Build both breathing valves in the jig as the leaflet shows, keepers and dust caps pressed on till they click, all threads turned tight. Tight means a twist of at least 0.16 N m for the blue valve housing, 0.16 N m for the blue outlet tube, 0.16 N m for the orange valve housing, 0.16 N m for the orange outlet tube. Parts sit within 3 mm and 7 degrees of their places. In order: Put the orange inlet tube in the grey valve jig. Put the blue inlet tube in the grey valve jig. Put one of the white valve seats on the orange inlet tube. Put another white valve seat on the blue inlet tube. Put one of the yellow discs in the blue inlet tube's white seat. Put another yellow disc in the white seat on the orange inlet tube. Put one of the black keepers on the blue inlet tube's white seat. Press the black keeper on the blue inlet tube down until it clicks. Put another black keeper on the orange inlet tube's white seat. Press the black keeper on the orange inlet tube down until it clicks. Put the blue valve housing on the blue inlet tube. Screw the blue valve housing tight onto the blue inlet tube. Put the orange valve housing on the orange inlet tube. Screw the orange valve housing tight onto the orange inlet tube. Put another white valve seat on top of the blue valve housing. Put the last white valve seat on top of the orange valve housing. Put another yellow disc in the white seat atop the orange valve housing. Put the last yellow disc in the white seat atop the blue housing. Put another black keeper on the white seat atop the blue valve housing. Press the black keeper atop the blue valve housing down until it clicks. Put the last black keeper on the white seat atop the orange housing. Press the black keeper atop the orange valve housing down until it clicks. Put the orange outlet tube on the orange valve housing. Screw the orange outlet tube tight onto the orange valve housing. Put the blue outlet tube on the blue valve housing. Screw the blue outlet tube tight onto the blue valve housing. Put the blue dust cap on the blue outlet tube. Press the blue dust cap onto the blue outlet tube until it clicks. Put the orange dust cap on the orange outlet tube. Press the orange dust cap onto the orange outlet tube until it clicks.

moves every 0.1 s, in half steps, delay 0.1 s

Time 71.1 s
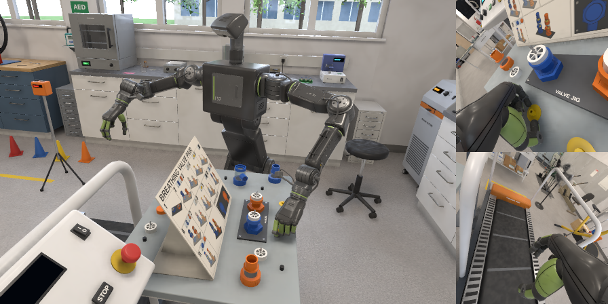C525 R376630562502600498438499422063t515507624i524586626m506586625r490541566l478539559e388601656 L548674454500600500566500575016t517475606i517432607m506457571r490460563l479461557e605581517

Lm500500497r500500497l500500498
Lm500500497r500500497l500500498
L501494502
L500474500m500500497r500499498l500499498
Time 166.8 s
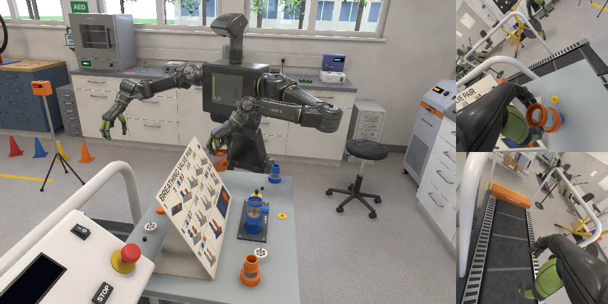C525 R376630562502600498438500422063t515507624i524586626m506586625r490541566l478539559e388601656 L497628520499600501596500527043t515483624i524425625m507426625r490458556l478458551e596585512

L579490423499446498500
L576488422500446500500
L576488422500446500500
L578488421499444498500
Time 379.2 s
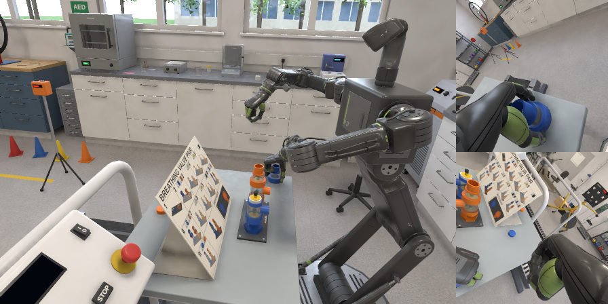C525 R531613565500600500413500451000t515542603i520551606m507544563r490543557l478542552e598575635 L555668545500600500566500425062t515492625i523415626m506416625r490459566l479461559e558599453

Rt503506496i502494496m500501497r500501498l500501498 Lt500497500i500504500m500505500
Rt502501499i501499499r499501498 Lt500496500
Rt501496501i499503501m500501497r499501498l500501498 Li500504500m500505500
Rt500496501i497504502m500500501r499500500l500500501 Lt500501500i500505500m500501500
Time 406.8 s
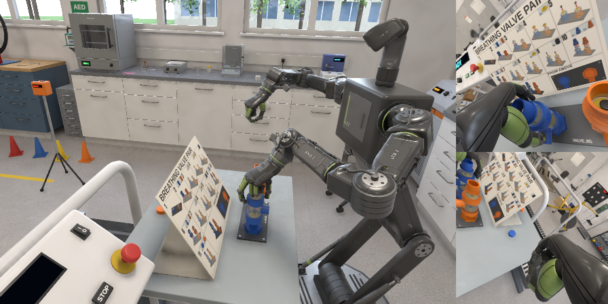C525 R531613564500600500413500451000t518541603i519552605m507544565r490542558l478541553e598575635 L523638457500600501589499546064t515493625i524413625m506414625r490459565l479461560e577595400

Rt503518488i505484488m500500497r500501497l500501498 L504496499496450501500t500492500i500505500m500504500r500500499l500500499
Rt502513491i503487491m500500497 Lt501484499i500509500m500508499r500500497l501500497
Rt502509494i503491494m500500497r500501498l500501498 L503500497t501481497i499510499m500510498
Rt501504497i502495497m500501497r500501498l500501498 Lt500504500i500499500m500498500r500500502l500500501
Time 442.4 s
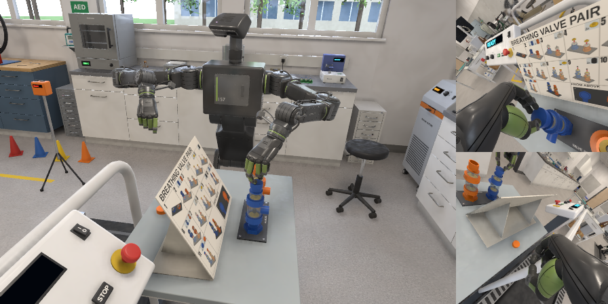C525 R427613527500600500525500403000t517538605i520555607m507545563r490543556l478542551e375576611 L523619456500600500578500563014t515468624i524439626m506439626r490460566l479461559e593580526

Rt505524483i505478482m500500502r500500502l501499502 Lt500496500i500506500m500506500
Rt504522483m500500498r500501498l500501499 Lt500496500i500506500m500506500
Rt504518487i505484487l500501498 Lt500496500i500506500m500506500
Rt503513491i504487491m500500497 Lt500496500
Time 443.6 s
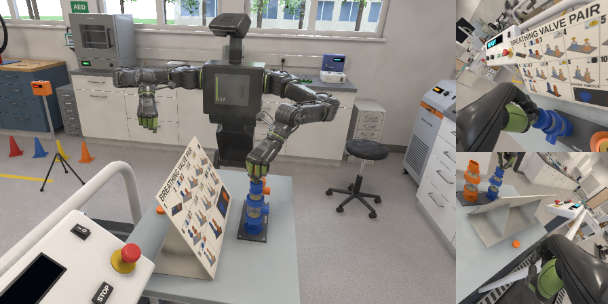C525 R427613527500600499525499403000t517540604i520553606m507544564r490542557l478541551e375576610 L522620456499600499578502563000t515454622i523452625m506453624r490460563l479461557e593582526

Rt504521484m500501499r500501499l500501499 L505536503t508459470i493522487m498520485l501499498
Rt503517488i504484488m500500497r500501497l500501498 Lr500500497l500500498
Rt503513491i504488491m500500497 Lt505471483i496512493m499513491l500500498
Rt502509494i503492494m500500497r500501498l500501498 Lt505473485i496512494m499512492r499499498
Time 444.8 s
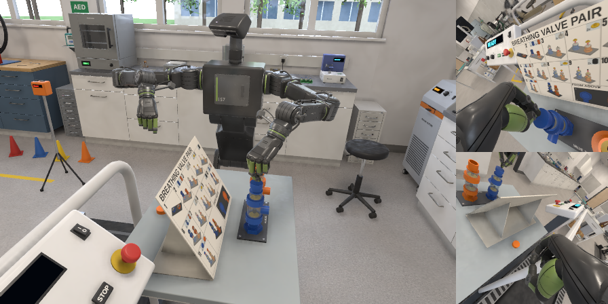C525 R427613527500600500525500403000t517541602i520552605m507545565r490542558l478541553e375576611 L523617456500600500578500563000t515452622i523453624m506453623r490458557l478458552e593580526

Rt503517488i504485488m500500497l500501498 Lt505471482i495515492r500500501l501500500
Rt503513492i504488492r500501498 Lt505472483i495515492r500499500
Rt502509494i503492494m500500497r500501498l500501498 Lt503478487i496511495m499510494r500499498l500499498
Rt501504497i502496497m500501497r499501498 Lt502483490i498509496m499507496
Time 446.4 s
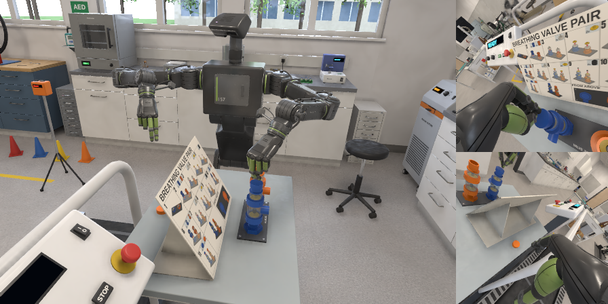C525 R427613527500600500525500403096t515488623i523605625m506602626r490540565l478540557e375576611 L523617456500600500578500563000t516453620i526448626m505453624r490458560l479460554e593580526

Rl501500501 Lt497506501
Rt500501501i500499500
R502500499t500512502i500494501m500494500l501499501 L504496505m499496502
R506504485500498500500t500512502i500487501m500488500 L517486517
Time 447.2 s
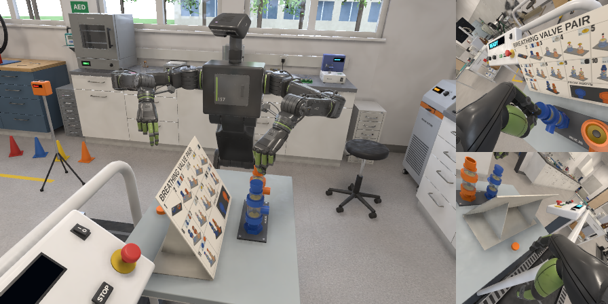C525 R428619518500600500527500404069t515505625i524588625m506591625r490540566l479539559e377579600 L531613464500600499578500563000t513458621i525452625m504449626r490459561l479460555e606579533

R515570433498496501500t500504500i500497500m500495500 L572496573t505469482i496514492m499516489r500499498l500499498
R515570433498494501500t500505500i500498500m500499500 L571496571t503478488i496508496m497512492r500499497
R514570432499494498500t500515499i500493500m500493499r500501498l500501498 L570496570503500500500t501487493i499503499m494508496l500499498
R514570432499494498500t500504500i500497500m500497500r500501500l500501500 L570498570t501496497i503501500m494505498r500499497l500499498
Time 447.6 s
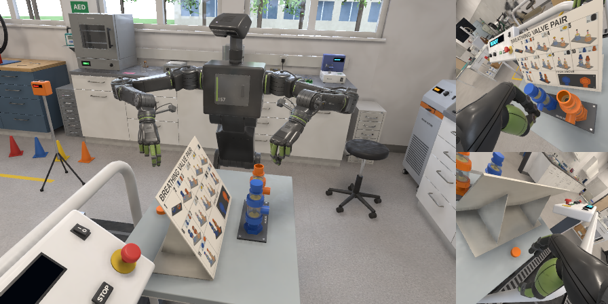C525 R432635503500600501531501405057t515511625i524583625m506585625r490540566l479539559e382586587 L547613479500600499578501563000t514453619i523453624m509449626r490458558l478459553e622578547

R514570432498496501500t500496500i500501500m500499500r500500501l500500501 L570496570t499505500i501495502m495500500l500499498
R514570432498496501500 L570496570t500508502i501494502m501498501r500499498
R513568437498494501500 L566496565i501496501m502498501r500500501l501500501
R509562454m500501500 L549496550t500503502i500499500r500501502l501501502
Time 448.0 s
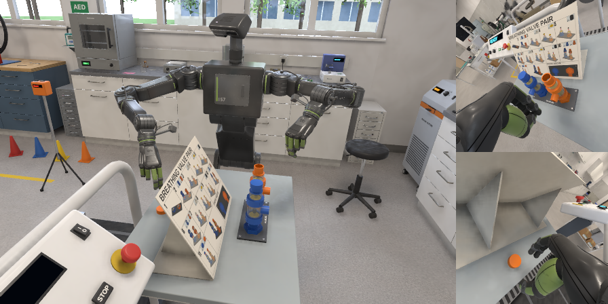C525 R434651488500600501535501406056t515511625i524583625m506583625r490540566l479539560e391594574 L562613494500600499578500563000t514457619i526449626m503449626r490457556l478458551e634577565

R506554472 L531498534t500508503i500499501m501499501r500503510l501503509
R500530487499500498500 L514498517t500506502m501499500
Lt501504502i499500500m501500500
L500498503t501501501
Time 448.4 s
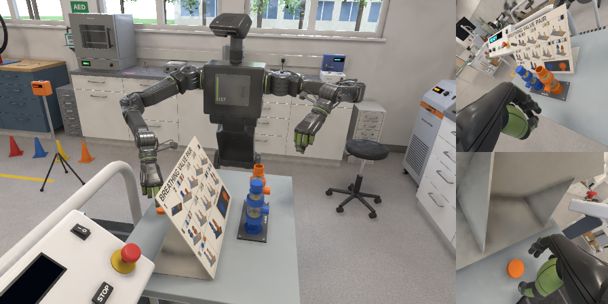C525 R436661482500600501536500407057t515510625i524583625m506583625r490540566l479539560e395598571 L568613500500600500578500563002t514464622i526448626m505448626r490460565l479461559e636576571

Lt501500501i499501500
R500498503 Lt500499501m501501499
Lt502489496i497508497m500508496r500500499l500500499
L497496503t504470486i494517492m499516490r500500497l500500497
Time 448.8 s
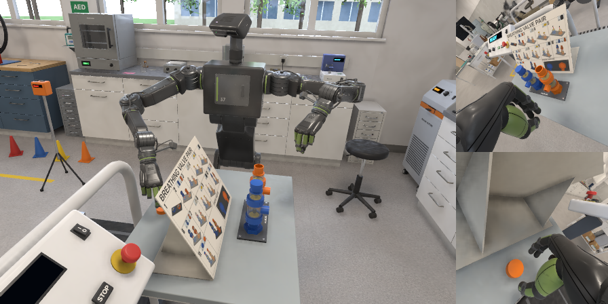C525 R436660482500600500536500407058t515510625i524583625m506583625r490540566l479539560e394598571 L568613500500600500578500563000t514464624i525449626m506449626r490460566l479461560e636576571

Lt507457472i492524486m498523484l501500497
Lt506466479i494518490m498517488r500500497l501499497
Lt504475486i495513493m498512492r500500497l501499497
Lt502483490i497509495m498507495r500500497
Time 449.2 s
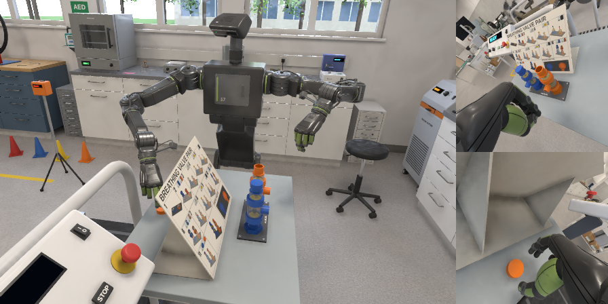C525 R436661482500600500536500407058t515510625i524583625m506583625r490540566l479539560e394598571 L568613500500600500578500563000t515455620i523453624m506455623r490460563l479461556e636576571

Lt501490495i499506498m498503498r500500497l500500498
R503506503 Lt499498498i500502499m497499500r500500497l500500498
R512520505 Lt498506501i500497501m497496502l500500498
R516530507t500505500i500495500m500495500 Lt499508502i500497501m500496503r500499497l500499498
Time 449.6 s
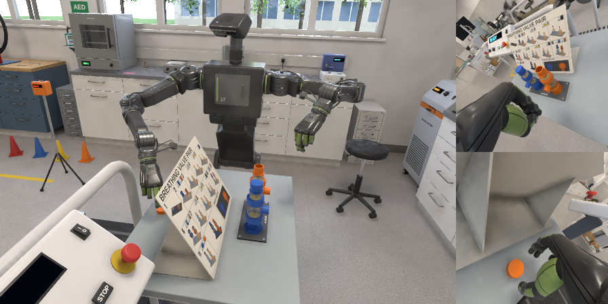C525 R436662482500600500536500407058t515510625i524583625m506583625r490540566l479539560e395599571 L568613500500600500578500563000t515457620i525453625m504453623r490460559l479460554e636576571

R512534505 Lt500505501r500498499l500499499
R507532505 Lm501499500r499498500l500499500
R503528503t500503500r500500499 Lt502483493i497508496m500509494r499499502l500500502
R500520503t500509499i500496500m500496500r500500497l500500498 Lt505465482i494518491m499518488
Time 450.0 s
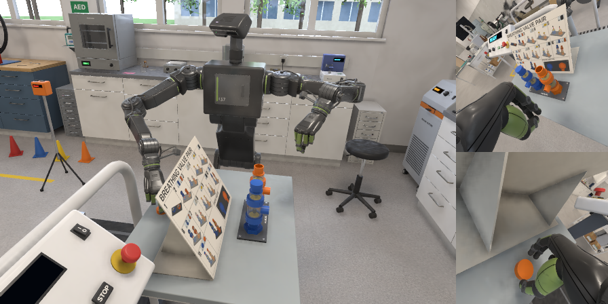C525 R439669483500600500536500407048t515515625i524578625m506579625r490540566l479539560e397602570 L568613500500600500578500563000t514463621i525450626m505450625r490459558l478459552e636576571

R498508501t500503500i500498500m500498500r500500499l501500500 Lt507459473i493521487m498521485r500499500l501500500
Rt500499500i500501500m500500501r500500501 Lt506470481i495516491m499515490r500499497l500499498
Ri500502500m500502500l500500501 Lt499509504i503495502m500494504r500501507l501502506
Rt500504500i500495500m500495500 Lt498509503i503495502m499494504r500502508
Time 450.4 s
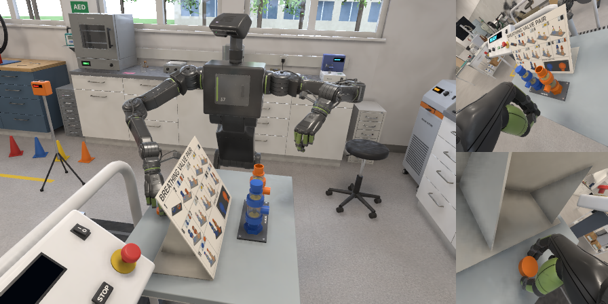C525 R439671483500600500536500407044t515518624i524577625m506577626r490540566l479539559e397603570 L568613500500600500578500563000t515454619i523452625m506454623r490458558l478459553e636576571

Rt500505500i500495500 Lt498508503
Rt500505500i500495500 Ll500500502
Rt499500500 Lt499503501
R500498503t500506499i500497499m500497499r500500499 Lt500502501i500499500
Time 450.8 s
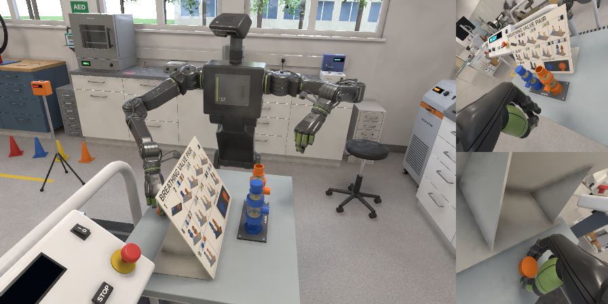C525 R439671483500600500536500407037t515520625i524573626m506573626r490540566l478539560e397603570 L568613500500600500578500563000t514462623i525448626m505448627r490460566l479461560e636576571

Rt501513497i499494499m500494498r500500497l501500497 Lt500505501i500501500m500501499
Rt502519496i499492499m500492498 Lt503486494i497509496m500510494r500500499l500499499
Ri499492499r500500497 Lt505467482i495517491m499519488r500500497l501500497
Rt501517496i499491498m499491497r500500497l501501497 Lt508457471i493522486m498522483l501500497
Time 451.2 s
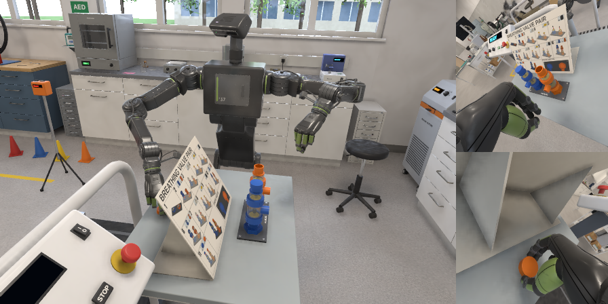C525 R439671483500600500536500407035t515522624i523572626m507572625r490540564l479539557e397603570 L568613500500600500578500563000t515460621i523453624m505453624r490460566l478461559e636576571

Ri499490498 Lt506467480i495517490m498516489r500500497l501499497
Rr500500497 Lt504476486i498514492m498512492r500500497l501499497
Rm500492498r500500497l500500498 Lt502484491i499509495m498508495r500500497
Lt501492495i500506498m498504498r500500497l500500498
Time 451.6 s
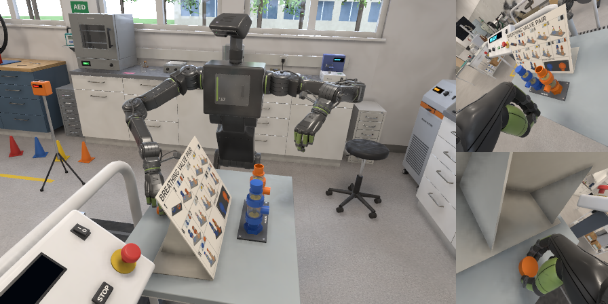C525 R439671483500600500536500407034t515522624i523572625m506571625r490540560l479540554e397603570 L568613500500600500578500563000t515456620i522452624m506454623r490460561l479460555e636576571

Ri499491498r500501497l500500498 Lt499500498i501502500m497500500r500499497l500500498
Lt498508502i499496503m497496503l500500498
R498498501 Lt499509502m500495503r500499497l500499498
Rr500501499l500501499 Lm500496502r500499499l500499499
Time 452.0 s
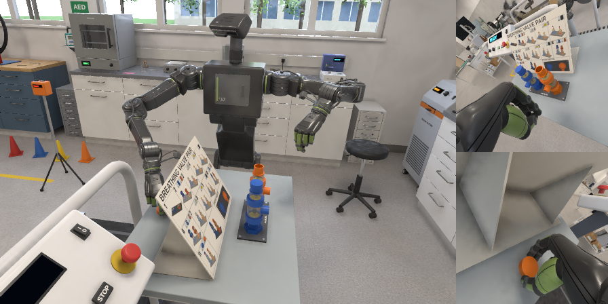C525 R439671483500600500536500407034t515522624i523572625m506572625r490541557l479540552e397603570 L568613500500600500578500563000t515460620i525450626m504451625r490459558l479460553e636576571

Lt501495498i499504498m500503498r500499501l500499501
Lt503474488i496513493m499514491l500500502
Rr499501499l500501499 Lt507459476i493520488m498521485l500500501
R498492501 Lt506464478i494515490m497517488r500499498l500499498
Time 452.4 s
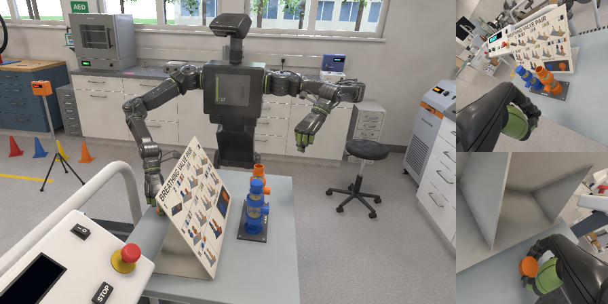C525 R439671483500600500536500407034t515522624i523572625m506572625r490541557l478541551e397603570 L568613500500600500578500563000t515458619i524456623m507454623r490458559l478459554e636576571

R500472503 Lt504473485i496509494m496512492
R500444503 Lt503481489i498508495m497509494
R497418503 Lt502489494i501507497m497505497r499499498l500499498
R498400504 Lt501497497i503503499m496502499r499499498
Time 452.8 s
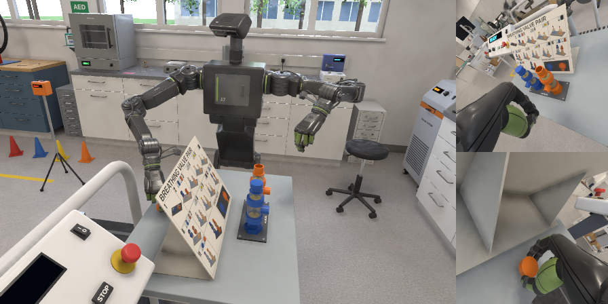C525 R439663483500600500536500407034t515522624i523572625m506572625r490542556l478542551e395598571 L568613500500600500578500563000t516455619i524453624m508452624r490457557l478458551e636576571

R498392504 Lt499506501i499496502m497498502r499499498l500499498
R498390504 Lt499511503i500494502m500495503l500500499
R500392503 Li500496502m501496503r500501501l501501502
R500392503e493446495 Lt501498500i499503500m500502499r500502504l501502504
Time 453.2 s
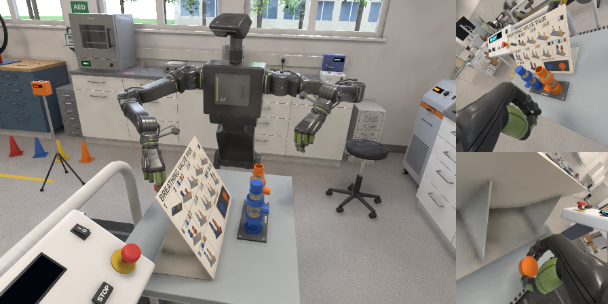C525 R439640483500600500536500407034t515522624i523572625m506572625r490542556l478542551e392588571 L568613500500600500578500563000t515462620i525449626m504449626r489456555l478457549e636576571

R500392503e498448491 Lt504475489i495514494m499514492
R501390504 Lt507460476i492523487m498522484r500500502
R505392503 Li494518489m497518487r500499498l500499499
R514394504 Lt503473484i495513493m496513491l500499498
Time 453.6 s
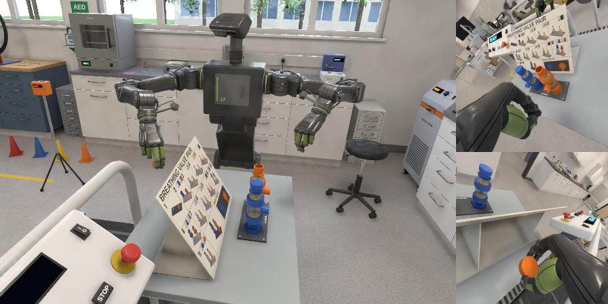C525 R439614483500600500536500407034t515522624i523572625m506572625r490542556l478542551e392577569 L568613500500600500578500563000t516456619i523453624m507453623r490458558l478459553e636576571

R534404503500498500500 Lt502481489i498510495m496509494
R556416506 Lt501489494i500507497m497505497r500499498l500499498
R582444505500496500500 Lt500497498i500502500m496501500r500499498l500499498
R598470506498494501500 Lt498505501i499496502m497498502r500499498
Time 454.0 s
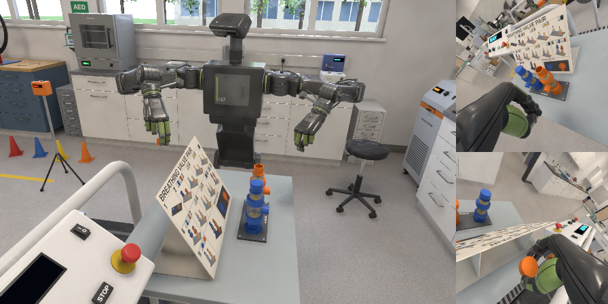C525 R448597483500600500537500407034t515522624i523572625m506572625r490542556l478542551e397569563 L568613500500600500578500563000t516455618i526454624m505453623r490457556l478458550e636576571

R605494505 Lt499511503i500495502m501495503r500499498
R603510503500496500500 Lr500500501l501501502
R602516505 Lt501498500i499503499m500502499r500502504l501502503
R603516506500496500500 Lt503475489i495514494m499513492l501502504
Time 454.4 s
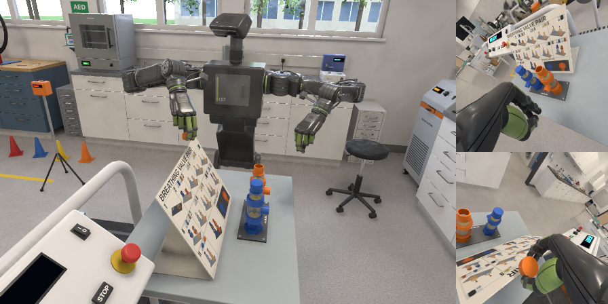C525 R471597484500600500541500409034t515522624i523572625m506572625r490542556l478542551e408568554 L568613500500600500578500563000t514464621i526448626m504449626r490457555l478458550e636576571

R603516506500494500500 Lt507460476i492522488m499521485r500501502l501501502
R603516506499494498500 Lt506466478i493518489r500499498l500499499
R602516505499496498500 Lt503473484i495512493m496513491l500499498
R603516506499496498500 Lt502481489i498509495m497509494
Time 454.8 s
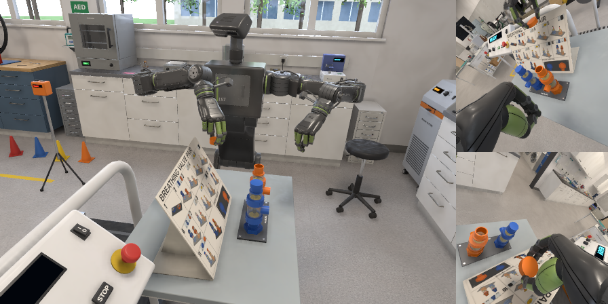C525 R495601484500600500544500410034t515522624i523572625m506572625r490542556l478542551e423568546 L568613500500600500578500563000t515455619i523453624m506453623r490458557l478459552e636576571

R603518506500496500500 Lt501489493i500507497m497505497r500499498l500499498
R600524506500496500500 Lt500497497i501503499m496502499r500499498
R586540504499496498500 Lt498505501i500496502m497498502r500499498l500499498
R568558504499496498500 Lt499512503i500494502m501495503
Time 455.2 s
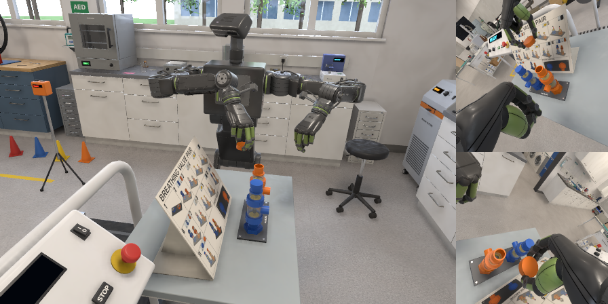C525 R517606485500600501547501412034t515522624i523572625m506572625r490542556l478542551e440569541 L568613500500600500578500563000t515455617i525453624m503454623r490456555l478457550e636576571

R539562504 Lt499510503r500501502l501501502
R514550504 Lt500498500i499502499m501502499r500502504l501502504
R500526503 Lt503475490i496514494m500513492r500502505l501502504
Lt507460476i493522488m499521485r500500502
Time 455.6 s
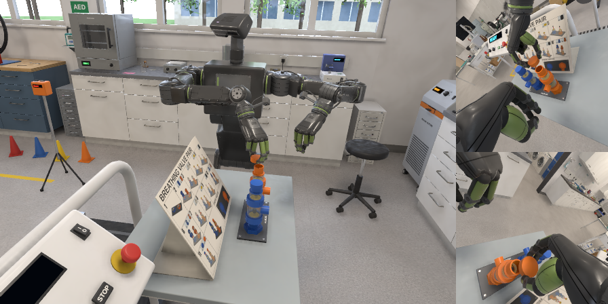C525 R525619485500600500548501412034t515522624i523572625m506572625r490542556l478542551e444575540 L568613500500600500578500563000t514461620i525450625m505451625r490458557l478459552e636576570

R497498503 Lt506466478i493517490r499499498l500499499
Lt503474484i495511494m495514491l500499498
R501498504498500501500 Lt503482489i498509496m497510494
R510502510495500509500 Lt502489494i501506498m497506497r500499498l500499498
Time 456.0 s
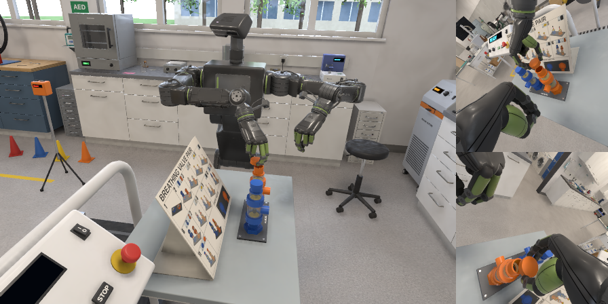C525 R525619485500600500548500412034t515522624i523572625m506572625r490542556l478542551e444575540 L568613500500600500578500563000t514456619i520452624m507453623r490457556l478458551e636576571

R521508516491500515500 Lt500497497i502503499m496502499r500499498
R524510517490500519500 Lt498505501i500496502m497498502r500499498l500499498
R517510515490500519500 Lt499511503i501494502m501495503r500499499
R506506508493500511500 Lt499510503r500501502l501501502
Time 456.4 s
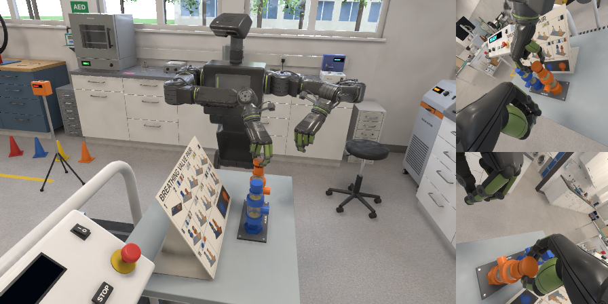C525 R529621487487599493548501412034t515522624i523572625m506572625r490542556l478542551e451572539 L568613500500600500578500563000t514459619i526450626m504451625r490456554l477457549e636576571

R498506504t500517496r500501500 Lt500498500i498503499m501502499r500502504l501502504
R494504499 Lt504475489i496512494m500513491r500502504l501502504
R492500499 Lt507459476i493519488m498521484l501501502
R492498499 Lt506465478i494516490m497518487r500499498l500499499
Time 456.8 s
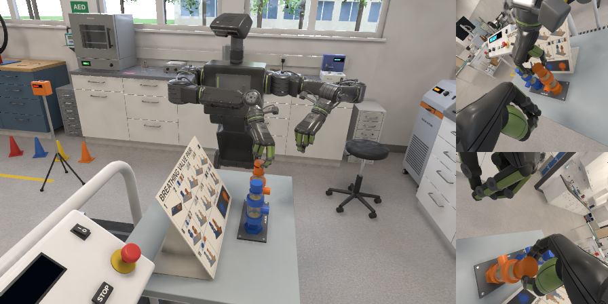C525 R529623487485599492548500412034t514522624i523572625m506572625r490543556l478542551e452572539 L568613500500600500578500563000t515457619i525455624m507453624r490458558l478459553e636576570

R493498501 Lt504474484i495510494m496513491l500499498
R493500501504500492500 Lt503482489i498508496m496510494
R492502499509500482500 Lt502489494i501506498m497506497r500499498l500499498
R492504499512500480500 Lt500497497i501502500m496502499r500499498l500499498
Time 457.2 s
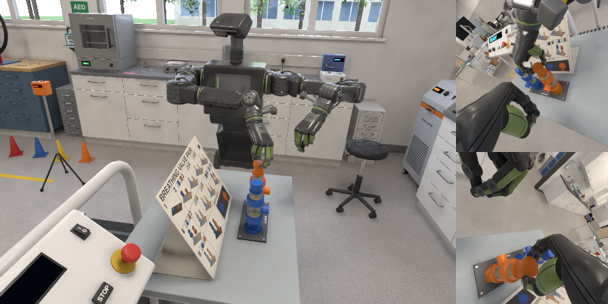C525 R528623487489599494548500412034t514522624i523572625m506572625r490543556l478542551e448574539 L568613500500600500578500563000t516455619i525454624m508452624r490457556l478458551e636576570

R496506501510500481500 Lt498506501i500496502m497498502r500499498
R498508501505500488500 Lt499511503i501494502m500496503
R500510503 Lr500501502l501501502
Lt501498500i499502500m500502499r500502504l501502504
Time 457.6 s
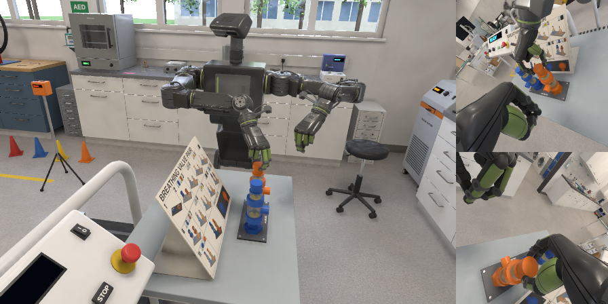C525 R528625487501600501548500413034t514522624i523572625m506572625r490543556l478542551e446578540 L568613500500600500578500563000t514462620i526450626m504449626r490456554l478457549e636576571

Lt504475489i495513494m499513491r500502504
Lt507459475i492522487m499522484r500500502
Lt506464476i493519488r500499499l500499499
Lt504470481i495513492m495514490r500499497l500499498
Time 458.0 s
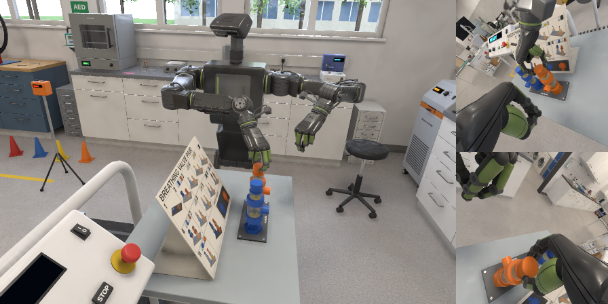C525 R528626487500600500548500412034t514522624i523572625m506572625r490543556l478542551e445578540 L568613500500600500578500563000t515456619i523455624m507453623r490458558l478459553e636576570

Lt503478486i498511494m496511493
Rt502517496 Lt502486491i500507497m497507496r500499498l500499498
Lt501493496i504505499m496504499r499499498l500499498
Lt501501499i506500501m497500501r499499498
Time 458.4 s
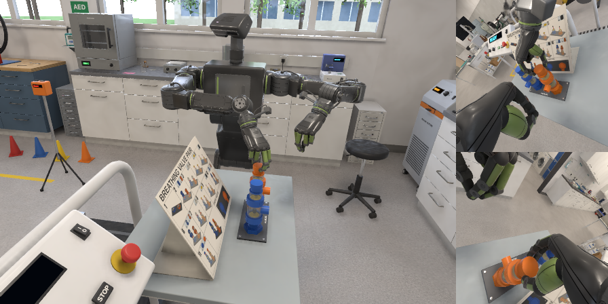C525 R528626487500600500548500412034t514522624i523572625m506572625r490543556l478542551e445578540 L568613500500600500578500563000t514455617i524453624m502453623r490457555l478458550e636576570

R497500503 Lt499511503i502495502m502495504r500499498l500499498
Lt499511503i501495502m502495503r500500501l501500501
Li501497501r500501503l501501503
R498498504t501508499i499495499m500496499 Lt502484494i497509496m500509494r500502505l501502504
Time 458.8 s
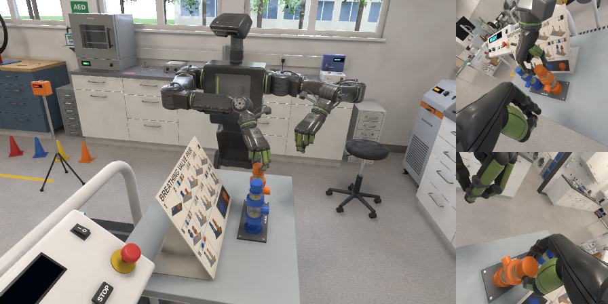C525 R528626487500600500548500412034t515522624i523572625m506572625r490543556l478542551e445578540 L568613500500600500578500563000t513464620i525449626m504449627r490456554l478457549e636576570

Rt499500500i500499500m500499500 Lt506464482i494519490m498519487
Rt500498500i500502500m500502500 Lt507459475i492522487m499521484r500500501
Rt500497500i500504500m500504500 Lt506469480i495517490m499517488r500499498l500499498
Lt503476485i498515492m497513491
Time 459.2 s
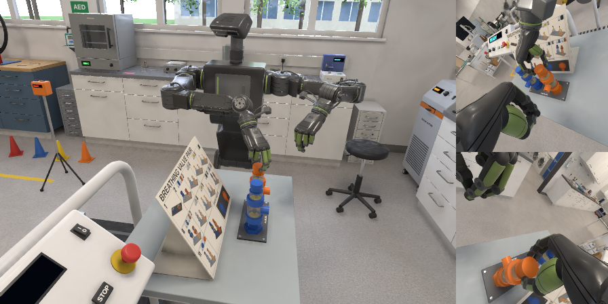C525 R528626487500600500548500412038t515520624i523573625m506573625r490543556l478542551e445578540 L568613500500600500578500563000t515454618i522453624m506453623r490458558l478459553e636576570

Lt502484490i498510496m497509495r500499498
Rr500499502l500499503 Lt500491494i501507498m497505498r500499498l500499498
Rr500498506 Lt498498497i502503499m496501500r500499498
R498492501r500499505l501498506 Lt497506501i500497501m497497502r500499498l500499498
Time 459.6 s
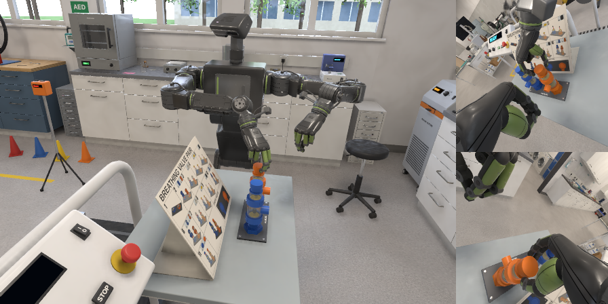C525 R528626487500600501548500412042t515518624i523576625m506576625r490542557l478541552e445578540 L568613500500600500578500563000t515455618i526453625m505454623r490457555l478458550e636576570

R497484503r500499503l500499504 Lt498512503i501493502m501494503l500500499
R500478503t501504500i500498500m500498500r500499505l501499505 Lr500501502l501501502
R501478502498500501500t501517497i500492499m500492498r500499503l501500502 Lt499506502i501496501m501498501r500502504l501502504
R503482500t501506499i500497499m500497499r500500503l501499502 Lt502483494i498507497m500509495r500502505l501502505
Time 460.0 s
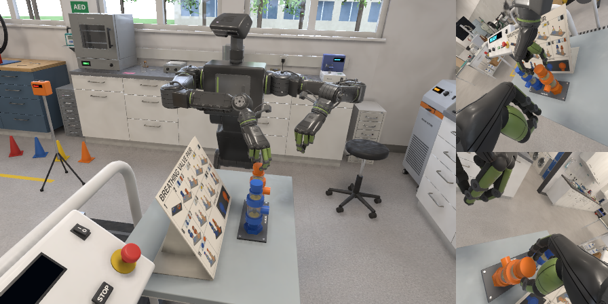C525 R528623487500600500548500412039t515520624i523575625m506575625r490540564l478539558e446576540 L568613500500600500578500563001t513465620i525450626m504449626r490457555l478458550e636576570

R500490500t501518495i499491498m500491497r500501499l500500499 Lt506464483i494516491m499518488r500501503l501501503
Rt499492501i500502500m500502501r500500501l500500501 Lt508458475i493519488m498521484r499500500l501500500
Ri501502501 Lt506470483i496513492m499516489r500499497l500499498
Rt499496503i501499502m500499502 Lt504478487i498510494m497513492
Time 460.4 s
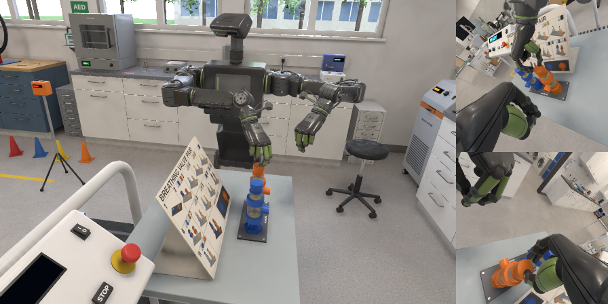C525 R528621486500600500548500412024t515530623i523570624m506569624r490540565l479539559e446575540 L568613500500600500578500563000t514455619i522455623m506452623r490458559l479459553e636576570

Rt500502501i500498501r500500501 Lt502486492i500507497m498510495l500499498
Ri500495500 Lt501493496i503505499m497505498r500499498l500499498
Rt500505500i500494500m500495500 Lt500501499i505500501m496501500r499499498
Ri500494500m500495500 Lt498510502i501494503m497497502r499499498l500499498
